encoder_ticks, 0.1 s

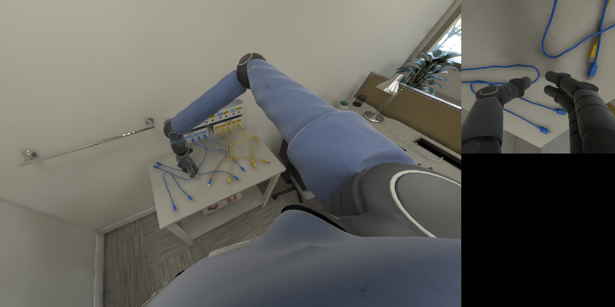R joints 87 18 -123 94 -56 -5 -52, 718 -40 69, 0 1 -100, -80 -60 0, 24, tips 0 -24 177, 15 22 178, -15 23 178. Torso joints 892. Base. Head -27 51. Camera 127 -39 922, 56 -28 -78, -45 -89 0
3041,2252,645,3114,1413,1995,1457,24,0,-24,177,15,22,178,-15,23,178,892,0,0,2048,1742,2628

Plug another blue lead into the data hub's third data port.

3044,2253,645,3118,1412,1997,1459,24,0,-24,177,15,22,178,-15,23,178,889,0,0,2048,1742,2628
